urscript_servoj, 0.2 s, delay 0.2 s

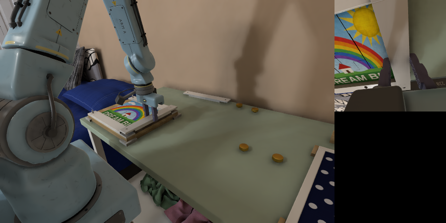R joints -19 30 1 133 -7 21 17, 406 128 47, 0 0 -100, 1 -100 0, 35. Torso joints 472. Base. Camera 46 -381 341, 60 67 -42, 71 -70 -10
servoj([-0.3328, 0.5203, 0.0259, 2.3142, -0.1264, 0.3607, 0.2923])
rq_move(131)
set_torso([0.472])
set_base([0.000, 0.000, 0.0000])

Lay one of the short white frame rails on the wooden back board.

servoj([-0.3346, 0.5435, 0.0230, 2.3184, -0.1191, 0.3291, 0.3009])
rq_move(165)
